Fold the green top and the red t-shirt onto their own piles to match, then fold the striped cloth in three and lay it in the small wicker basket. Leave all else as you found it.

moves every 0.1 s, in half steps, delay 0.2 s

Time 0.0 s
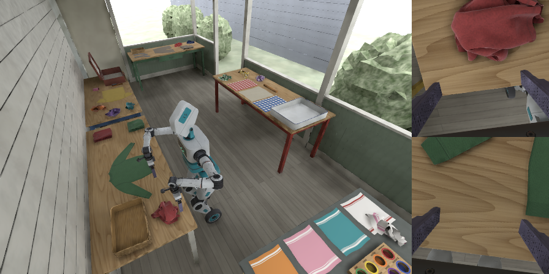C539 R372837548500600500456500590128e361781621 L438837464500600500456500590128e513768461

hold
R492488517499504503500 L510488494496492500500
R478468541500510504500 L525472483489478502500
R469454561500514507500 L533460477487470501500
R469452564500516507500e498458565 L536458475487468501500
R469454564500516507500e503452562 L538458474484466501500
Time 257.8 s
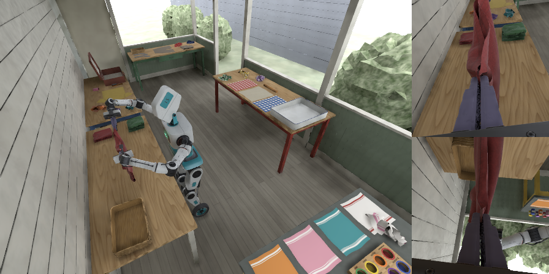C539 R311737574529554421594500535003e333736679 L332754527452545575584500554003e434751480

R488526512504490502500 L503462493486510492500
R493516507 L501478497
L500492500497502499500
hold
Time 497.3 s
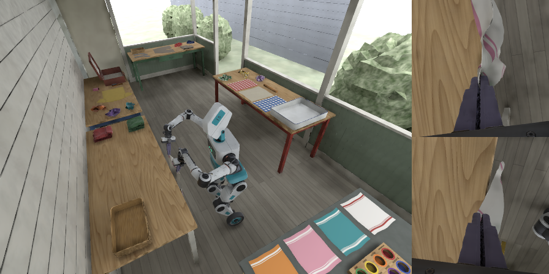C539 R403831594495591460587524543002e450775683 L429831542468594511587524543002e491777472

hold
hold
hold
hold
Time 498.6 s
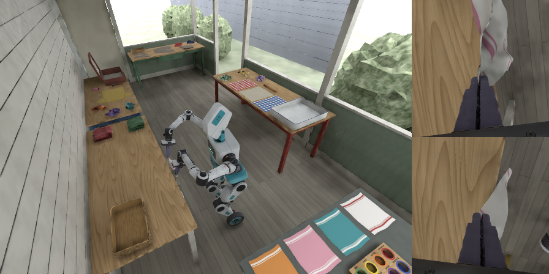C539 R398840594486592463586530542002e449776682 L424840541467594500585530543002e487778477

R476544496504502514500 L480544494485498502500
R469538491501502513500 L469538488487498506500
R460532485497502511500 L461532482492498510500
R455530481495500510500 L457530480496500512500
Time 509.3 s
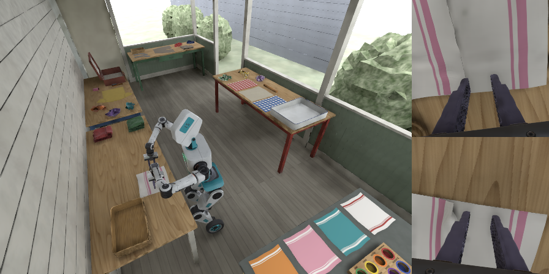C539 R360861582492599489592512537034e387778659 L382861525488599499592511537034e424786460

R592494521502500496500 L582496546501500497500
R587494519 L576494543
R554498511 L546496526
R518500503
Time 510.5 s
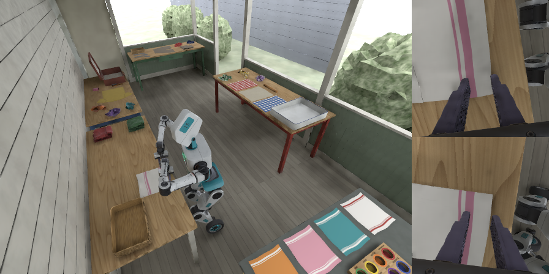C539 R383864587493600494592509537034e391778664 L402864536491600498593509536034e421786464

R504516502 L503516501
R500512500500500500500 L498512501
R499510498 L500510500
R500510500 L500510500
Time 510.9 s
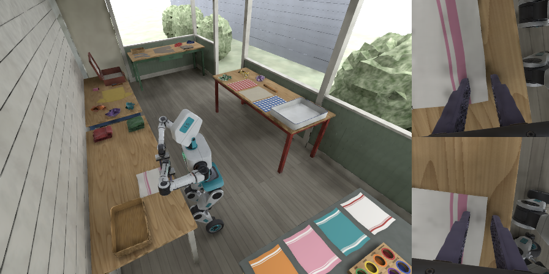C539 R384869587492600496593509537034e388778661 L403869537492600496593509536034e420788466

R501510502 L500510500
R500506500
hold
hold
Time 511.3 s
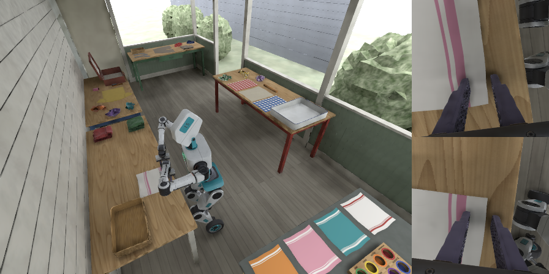C539 R384871587492600497593509537034e388780661 L403871537492600496593509536034e420789466

R500504500 L500504500
R500504500500500500494 L499504498500500500494
R497504499
R494504499500500500489 L496504498500500500489
R493504497 L493504497
R491504496499500503483 L490504495498498501493
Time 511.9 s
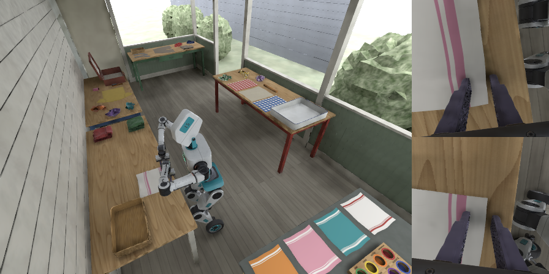C539 R384871587492600497593508537035e388779660 L404871537492600497593508536024e420789466

R491504496 L490504495
R491504496498500501491 L491502496499500503491
R488504496498500501491 L491502496501500502491
R492504498500500500497 L493504497500500500497
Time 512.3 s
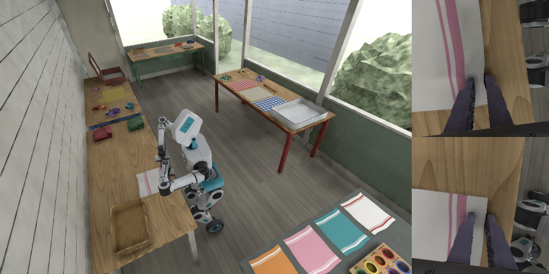C539 R384871587492600497593508537010e387780660 L402871536492600497593509537010e420790466

R494504499 L493504497
R494504499500500500495 L492506495
R493504497
R493504497 L497508495
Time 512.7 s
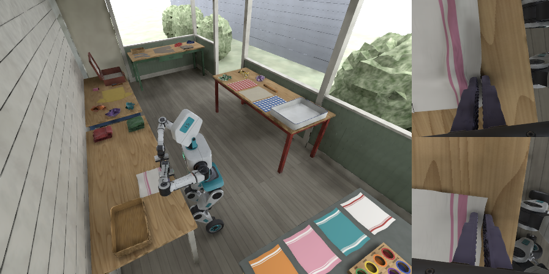C539 R382871586492600497593509537010e387780660 L401871536492600497593509537006e420789465

hold
hold
R498506501 L500504500500500500495
hold
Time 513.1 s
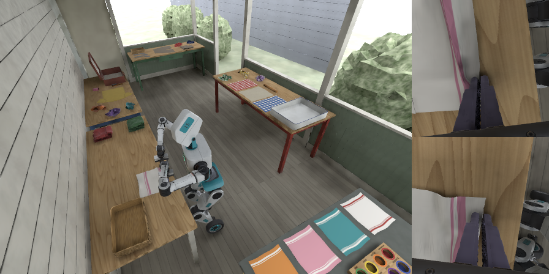C539 R381871586492600497593509537007e387780659 L400871535491600497593509537003e420790465

hold
hold
hold
hold
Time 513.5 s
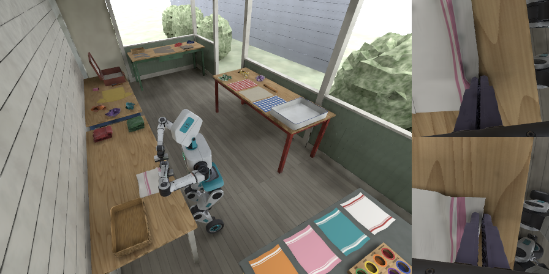C539 R381871586492600496593509537006e387779659 L400871535491600497592509537002e420790465

R496492500500500500500 L497488499
R492476498498500501500 L493472497500500500500
R487468494 L487464494499500503500
R481466493499500503500 L481464493
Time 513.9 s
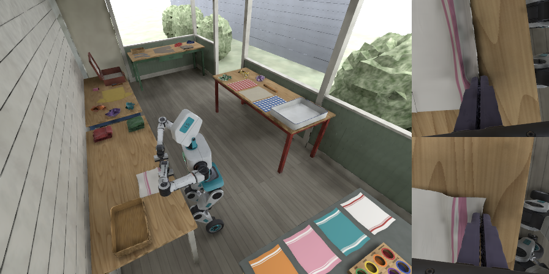C539 R381869586491600496592509537002e387779660 L400869535491600497592509537002e420789465

R472466489498500504500 L475468490499500503500
R467470488 L467470488
R460472485498500501500e497484488 L460472485502500503500
R455474481498500501500e494486487 L456474482
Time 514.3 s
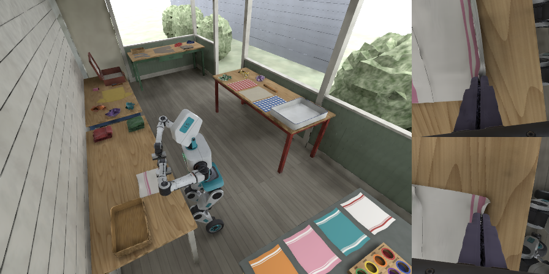C539 R376862584490599495592512537002e388777660 L395862533489599497592511537002e421785464

R451476478497500502500e493490485 L452476480500502504500
R447480479e490492480 L448480480
R444484478498498504500e488494477 L446484477499500503500
R443488476e487496475 L443488476500500504500
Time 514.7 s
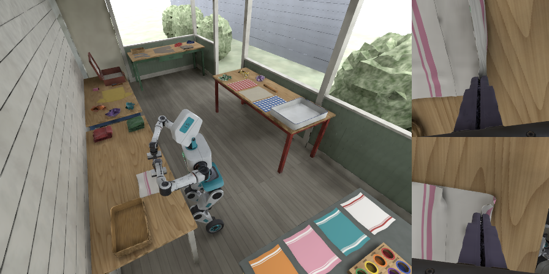C539 R366856580489599493592513536002e387774657 L385856530487599498592513536002e423783462

R440492476498500504500e485500472 L440492476
R438496475e485502472 L440494476500500504500
R439500477497500502500e485504472 L441498477
R440502476497500502500e484508470 L443504479500500504500
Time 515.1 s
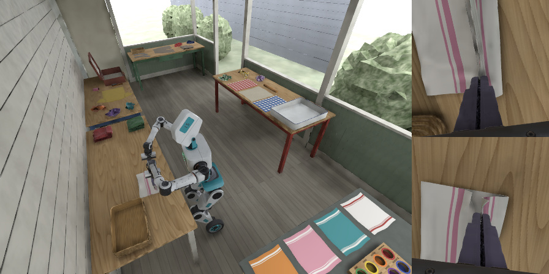C539 R353854575487599492592515537002e384773652 L373854524485599498592514536002e423783462

R443506476498500504500e485506467 L444508478
R446512477498500504500 L447512479499500506500
R450516479 L451516481
R454518482497500502500 L454518482500500504500
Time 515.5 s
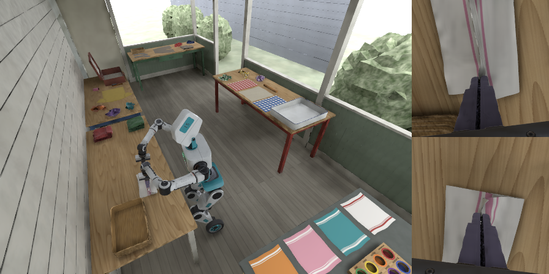C539 R339855569486598490591517537002e380775643 L359855519483599498592517536002e421785465

R460522485 L460522485e495512508
R466526486498500504500 L466524486500500504500e495508508
R471528487498500504500 L472528489
R476530491498500504500 L478530490499500503500
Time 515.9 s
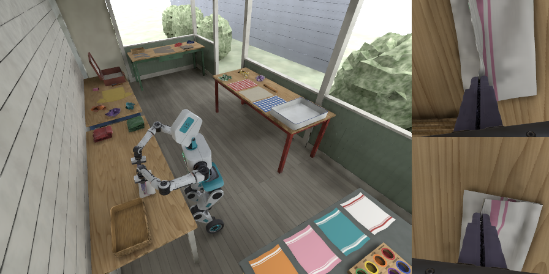C539 R331859566485598488591518537002e378778638 L351859516481598499591518536002e420788467

R484530493498500504500 L484532493500500504500
R491530496497500502500 L491530496500500504500
R494518499 L496518498
R498506501
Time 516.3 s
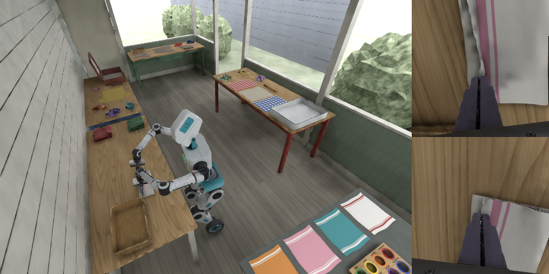C539 R326867564483598486591521536002e376783635 L346867514478598499591521536002e419792468

R500500500
hold
R500500500500500500506 L500500500500500500510
R500500500501500502500 L500500500500500500506
R500500500503500501510 L498500501497500499510
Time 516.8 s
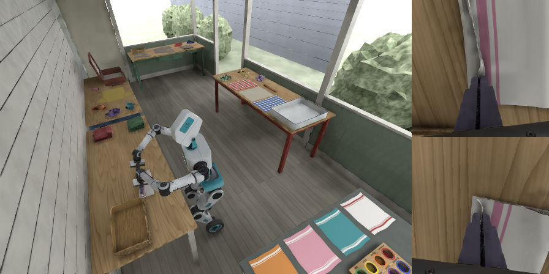C539 R326867564483598486591521536002e376783635 L346867514478598499591521536002e419792468

R499500498503500501500
R497500499503500501516 L499502498497500499516
L499502498
R500500500501500502506 L500500500497500499506
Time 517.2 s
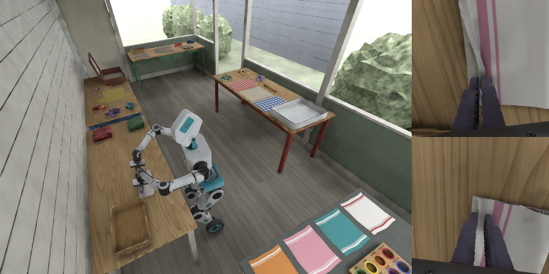C539 R326868564483598487591521536018e376783634 L346867514478598498591521536016e418792469

R500502500501502502500 L500500500
R497502499503502501500 L497500499499500498500
R496502498503500498500 L494504499
R493504497502500496500 L494506499501500497500
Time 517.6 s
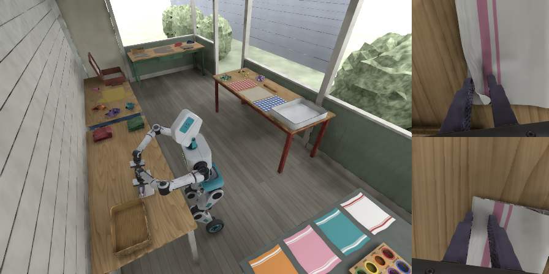C539 R326868564482598489591521536024e375783634 L346867514479598496591521536024e418792469

R493504497501500497500 L493506497501500494500
R493506497501500497500 L491504496
R488504496 L487502494
R483502492 L484500493
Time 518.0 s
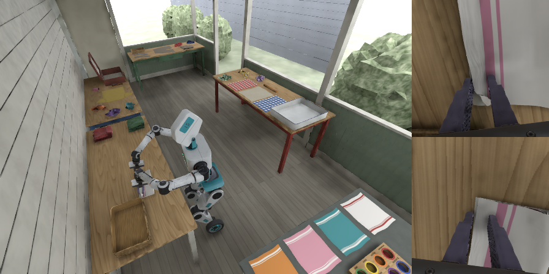C539 R324869563484598490591518536024e375784631 L344869513482598497592518536024e417793472

R480500491 L480500491
R481500493499500503500 L479500492499500503500
R480500494 L480500494
R481500493499500503500 L480500494499500503500
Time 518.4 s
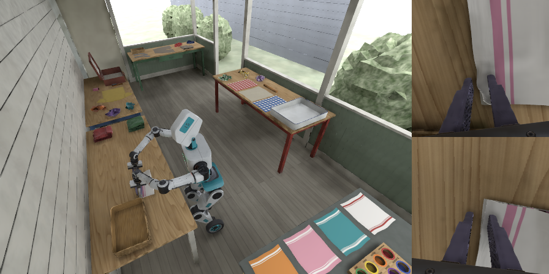C539 R320869562484598490591518536024e374785628 L341869512482598497592518536024e416794474

R480500491498500504500 L479500492499498503500
R481498493498500504503 L481498493498498504503
R493482497 L491482496498500504500
R503462501498500504506 L502464499499502506506
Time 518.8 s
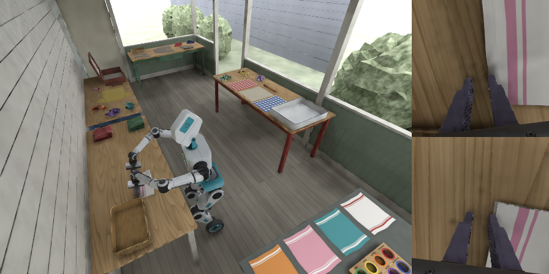C539 R316869560482598489591521536024e374786625 L336869510480598496591520536024e415795477

R507452503499500506500 L508452502499500506500e507464484
R515456505500500504500 L513454506e509468485
R539472509502500499500 L533470520499500498500e508478486
R562486513502500496504e511472533 L556488534500500496504e508484486
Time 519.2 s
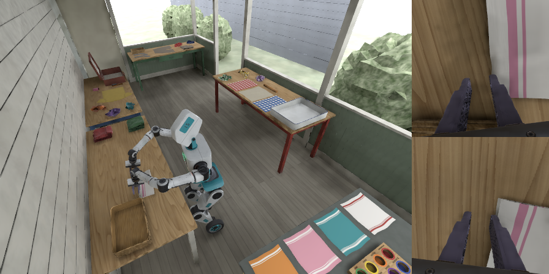C539 R317861560479597488590524536030e374783627 L337861510477597495590524536030e416791474

R576492517504500495500 L565494540500500493500
R578492516506500494500 L565492540502500492500
R576496517505500492500 L564492543501500490500
R576494517505502492504 L566494542499498491504
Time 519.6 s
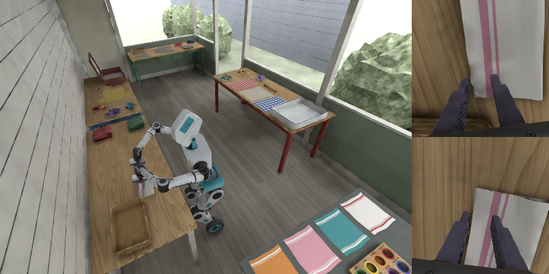C539 R333857563481598491591521537034e377776635 L350857519480598495591520536034e418786471

R576492517505502492500 L566494542500500493500e501484502
R572494514505500492500 L561494538500500493500
R545496508 L537496522
L512500509
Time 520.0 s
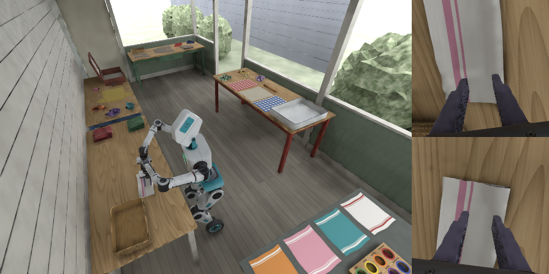C539 R347856566485599494592516536038e379774640 L362856526485599494592516536038e418784471

R500502500 L500500500501500497500
R500502500
hold
hold
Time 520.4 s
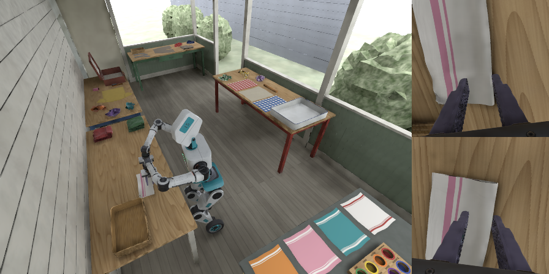C539 R351856567487599494592514537038e380773641 L365856528487599494592514536038e418783471

hold
R504520500502500496500 L502520503501500497500
R510538501504500495500 L503540505504500495500
R511548503503500493500 L503548505503500493500
R511544503501500494500e494512490 L504544502503500493500
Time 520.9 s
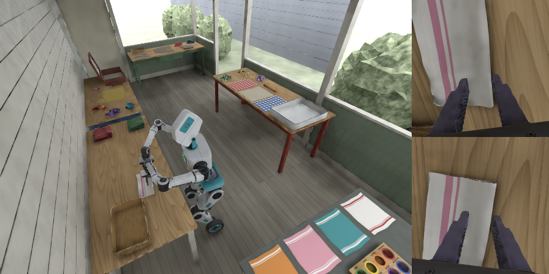C539 R352859567489599496592512537038e379774641 L366858529488599495592513536038e418784471

R506532501 L504534502
R503520501 L500522500
R500518500 L500516500
R500518500 L501516502
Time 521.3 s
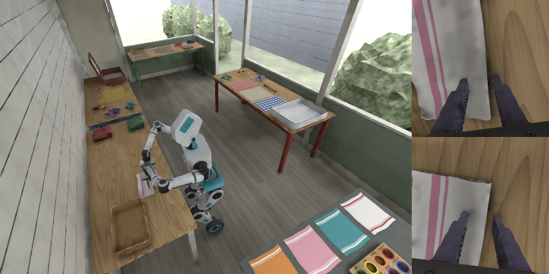C539 R353867567491600497593509537038e378777639 L366867529492600497593508537038e417791472

R500516500 L500516500
R500514500 L500514500
R500510500 L500510500
hold
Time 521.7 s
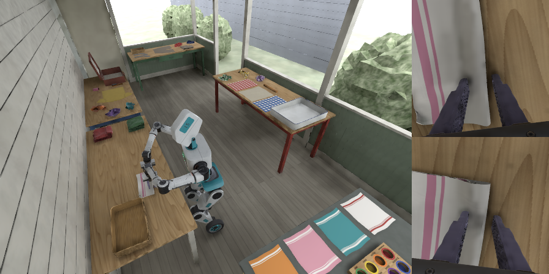C539 R353870567491600497593509537038e377778638 L366870529492600497593509537038e417792472

hold
hold
R497502499500500500494 L497502499500500500494
R496502498500500500487 L496502498500500500487
R493502497 L493502497
